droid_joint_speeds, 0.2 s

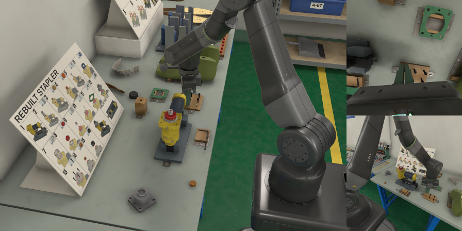R joints 32 42 91 0 47 -46, 436 -312 830, 0 0 -100, 25 -97 0, 3. Torso joints 403. Base. Camera 261 821 1673, 15 -77 -62, -98 -20 1

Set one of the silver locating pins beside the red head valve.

[-0.02, -0.25, -0.06, 0.00, 0.31, 0.02, 1.00, 0.000, 0.000, 0.000, 0.00]
